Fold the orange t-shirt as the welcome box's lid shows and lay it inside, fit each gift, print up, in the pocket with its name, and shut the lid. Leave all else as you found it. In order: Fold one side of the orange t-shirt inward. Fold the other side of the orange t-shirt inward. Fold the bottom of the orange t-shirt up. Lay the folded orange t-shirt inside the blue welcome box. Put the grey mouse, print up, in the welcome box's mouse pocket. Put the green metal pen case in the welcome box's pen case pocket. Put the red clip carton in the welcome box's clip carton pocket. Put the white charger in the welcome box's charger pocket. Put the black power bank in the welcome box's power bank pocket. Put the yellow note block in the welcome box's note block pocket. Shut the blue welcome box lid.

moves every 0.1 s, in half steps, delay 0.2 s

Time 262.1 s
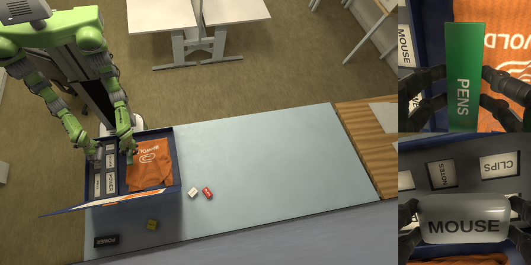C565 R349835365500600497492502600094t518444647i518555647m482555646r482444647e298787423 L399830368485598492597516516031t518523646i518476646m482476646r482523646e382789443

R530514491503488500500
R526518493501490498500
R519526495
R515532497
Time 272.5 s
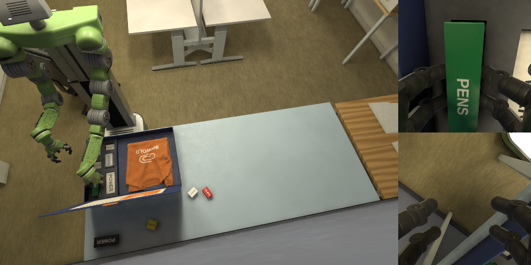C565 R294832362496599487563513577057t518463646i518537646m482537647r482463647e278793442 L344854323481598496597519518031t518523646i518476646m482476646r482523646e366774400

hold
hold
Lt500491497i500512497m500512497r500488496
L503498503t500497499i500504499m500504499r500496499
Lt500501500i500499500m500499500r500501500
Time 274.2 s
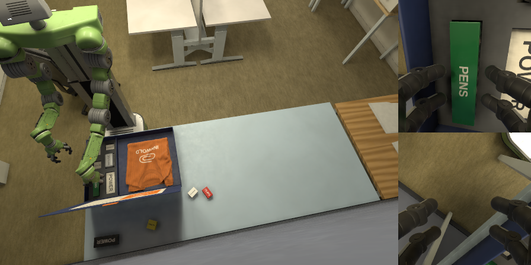C565 R294832362496599487563513577057t518463646i518537646m482537647r482463647e278793442 L347845324481598496597519518042t518529646i518471647m482471647r482528646e368775404

L538464526504476498500t500501500i500498500m500498500r500502500
L533478532504470498500t500502500
L531482535506468499500t500501500
L528484538506466499500t500503500i500497500m500497500r500503500
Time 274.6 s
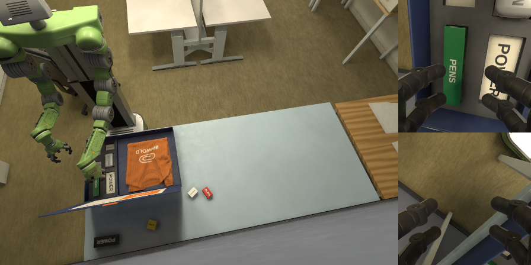C565 R294832362496599487563513577057t518463646i518537646m482537647r482463647e278793442 L354835329482598495594518529043t518530646i518471647m482470647r482529646e371778410

L528486538504466498500t500501500i500498500m500499500r500502500
R505500504 L528488541504468498500t500504500i500496500m500496500r500504500
R509500505499502502500 L529490544504468498500t500501500i500498500m500498500r500502500
R517498508499504502500 L529494544504468498500t500505500i500495500m500495500r500505500
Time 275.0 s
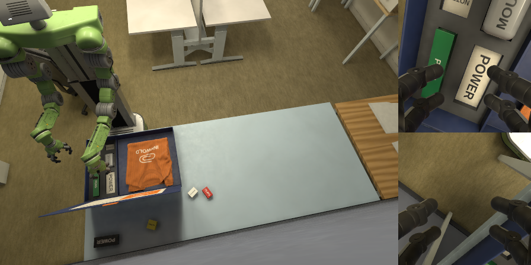C565 R294832362496599487563513577057t518463646i518537646m482537647r482463647e278793442 L360832336485599493584517552048t518532646i518468647m482468647r482532646e373781418

R522498510500504500500 L533496542504468498500
R530500511500504500500 L536496542504468498500
R534500512500506500500 L537498540504468498500
R536500513500506500500 L538498539504468498500
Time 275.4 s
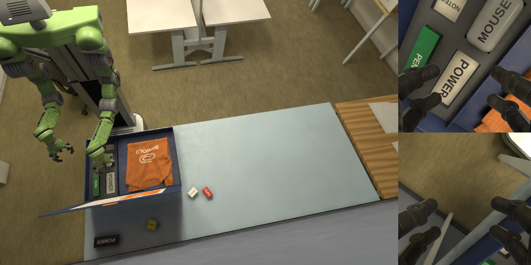C565 R298832363495599487565513575057t518463646i518537646m482537647r482463647e279793442 L367831345487599492570515570057t518537646i518464647m482464647r482536646e375783427

R537500515500506500500 L542498537501468498500
R537500515500506500500 L545500539501468498500
R537500515500506500500 L548500539501468498500
R536500513501506498500 L550500540501468498500e508510532
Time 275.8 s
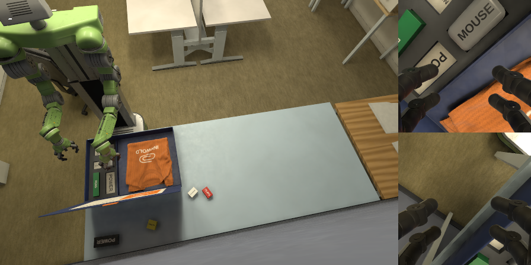C565 R305832366494599487568514572057t518463646i518537646m482537647r482463647e279793441 L375831353490599491552513585058t518537646i518463647m482463647r482537646e377784435

R534500515501506498500e507494495 L551500539503468497500e508512532
R534500515500506500500 L554500538501468496500
R536500513500506500500 L557498538500466497500
R536500513500506500500 L557500541501466498500
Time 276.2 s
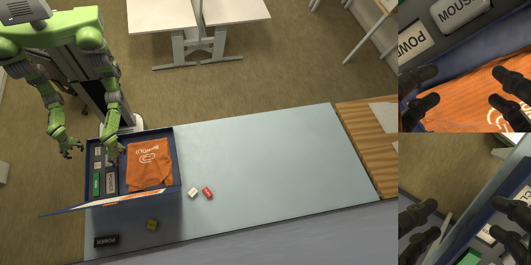C565 R312832368493599488571513569057t518463646i518537646m482537647r482463647e280793440 L385831360493599490533512593058t518537646i518463647m482463647r482537646e378786441

R537498515500506500500 L558500539501468498500
R536500513500506500500 L561502539503468497500
R536500513501506498500 L564500539501468496500
R533500514501506498500 L561500536501470496500
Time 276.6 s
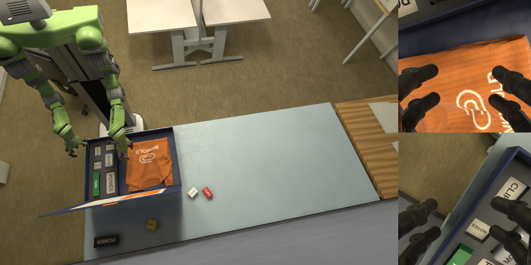C565 R320832371492599488574514566057t518463646i518537646m482537647r482463647e283793439 L398831369497599489508511599058t518537646i518463647m482463647r482537646e379786448

R528500513500506500500 L555500534501474498500
R521500509 L543498527501478498500
R515500507500502500500 L532500521501484498500
R509500505 L518500512500492497500
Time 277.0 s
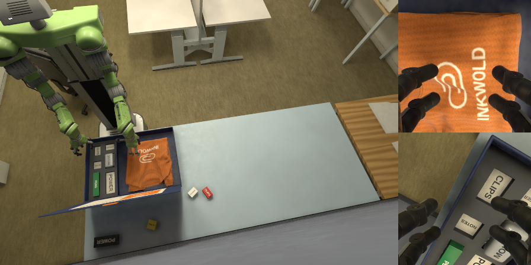C565 R326832374491599489577514563057t518463646i518537646m482537647r482463647e284793437 L410831375500599489489511599058t518537646i518463647m482463647r482537646e380786451

hold
R499498502
hold
hold
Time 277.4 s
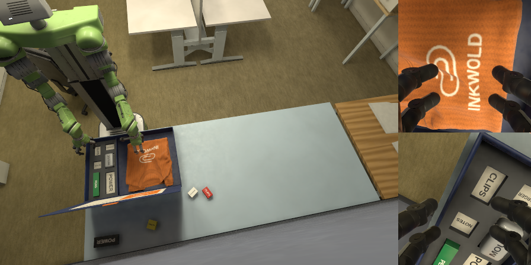C565 R329833374491599489577514562057t518463646i518537646m482537647r482463647e285793437 L414832378502599489482511598058t518537646i518463647m482463647r482537646e380786452

hold
hold
R497500500 L498498499
hold
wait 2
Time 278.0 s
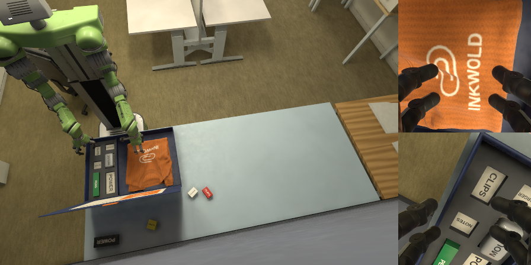C565 R329833374491599489577514562057t518463646i518537646m482537647r482463647e285793437 L414831378502599489482511598058t518537646i518463647m482463647r482537646e380786452

B500501500
B502504500
B504509500
B506515500
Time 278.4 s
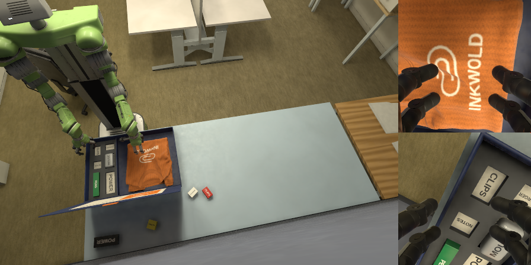C565 R329833374491599489577514562057t518463646i518537646m482537647r482463647e286793437 L414831377502599489482511598058t518537646i518463647m482463647r482537646e381786452

B508522500
B511528500
B514534500
B516539500
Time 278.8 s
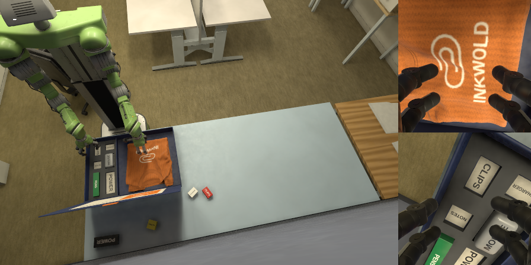C565 R337833372491599489577514562057t518463646i518537646m482537647r482463647e295793435 L423831376503599489482511598058t518537646i518463647m482463647r482537646e389786450

B518543500
B519548500
B521552500
R500498503 L500500503 B523556500
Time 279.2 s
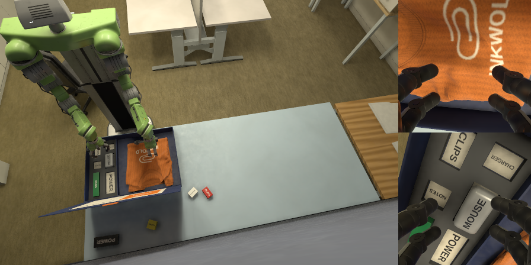C565 R356833368491599489577514562057t518463646i518537646m482537647r482463647e313793431 L442831372502599489482511598058t518537646i518463647m482463647r482537646e408786446

B524559500
B525562500
B526565500
B527567500
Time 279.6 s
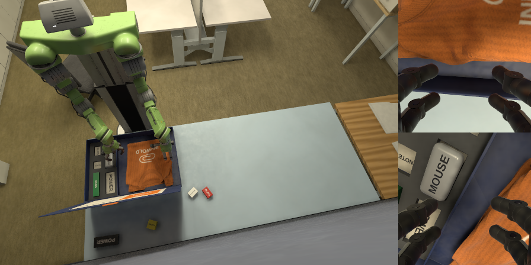C565 R382833363491599489577514562057t518463646i518537646m482537647r482463647e339793426 L468831366502599489482511598058t518537646i518463647m482463647r482537646e434786441

B527568500
B528569501
B528569501
B528569500
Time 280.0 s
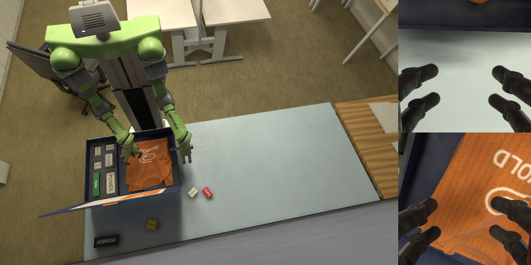C565 R412833357491599489577514562057t518463646i518537646m482537647r482463647e369793420 L498832360502599489482511598058t518537646i518463647m482463647r482537646e464786435

B527568500
B527566500
B526564500
B525562500
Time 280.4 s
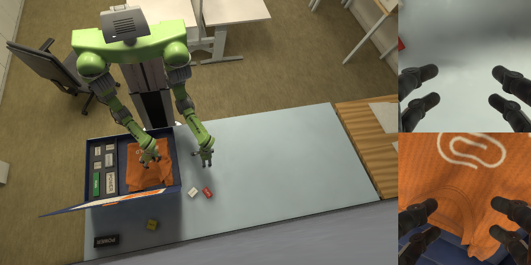C565 R442833351491599489577514562057t518463646i518537646m482537647r482463647e399793413 L528832354502599489482511598058t518537646i518463647m482463647r482537646e494786429

B524560500
B523556500
B521552500
B519547500
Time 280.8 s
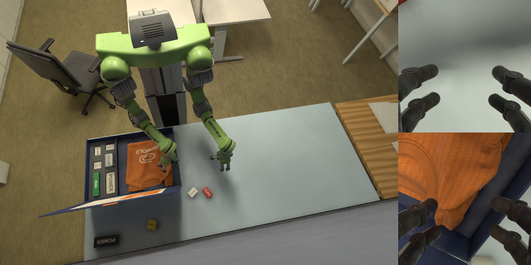C565 R469833345491599489577514562057t518463646i518537646m482537647r482463647e425793408 L554832349502599489482511598058t518537646i518463647m482463647r482537646e520786423

B517543500
B515538500
B513533500
B511527500
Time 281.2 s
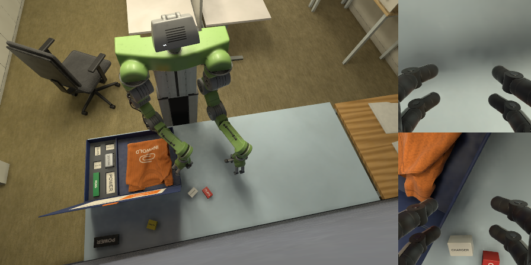C565 R488833341491599489577514562057t518463646i518537646m482537647r482463647e444793404 L574832345502599489482511598058t518537646i518463647m482463647r482537646e539786419

B509521500
B506515500
B503509500
hold
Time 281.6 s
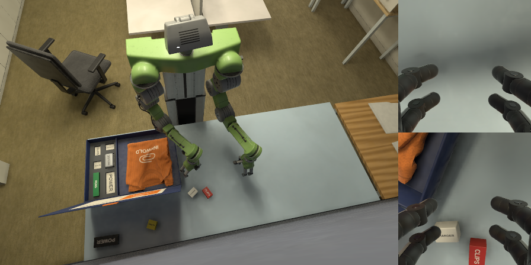C565 R498833339491599489577514562057t518463646i518537646m482537647r482463647e454793402 L584832343502599489482511598058t518537646i518463647m482463647r482537646e549786417

hold
hold
hold
hold
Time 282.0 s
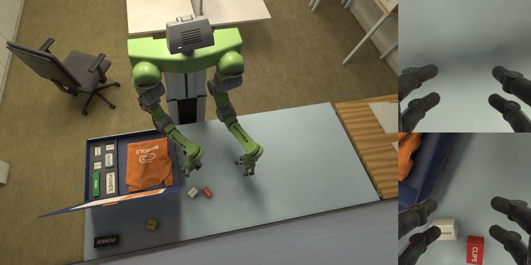C565 R498832340491599489577514562057t518463646i518537646m482537647r482463647e455793402 L584831343502599489482511598058t518537646i518463647m482463647r482537646e550786417

R509500492
R518500484
R529500474500502500500
R536500465
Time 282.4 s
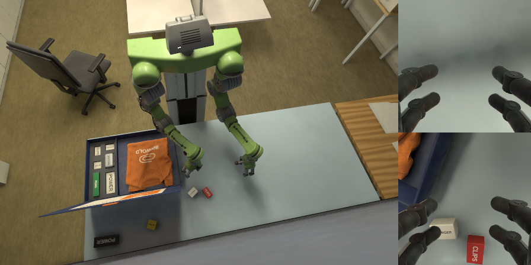C565 R500833338491599489577514562057t518463646i518537646m482537647r482463647e456793401 L584832343502599489482511598058t518537646i518463647m482463647r482537646e550786417

R542504457500502500500
R548506454500502500500
R546510455502502501500
R542512457
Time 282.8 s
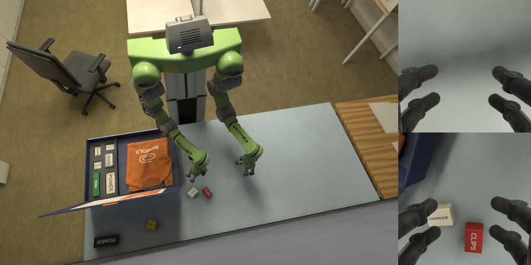C565 R509834329490599490578514561057t518463646i518537646m482537647r482463647e465791391 L584831343502599489482511598058t518537646i518463647m482463647r482537646e550786417

R538514459
R534514461498502499500
R532518464
R528520466500502500500
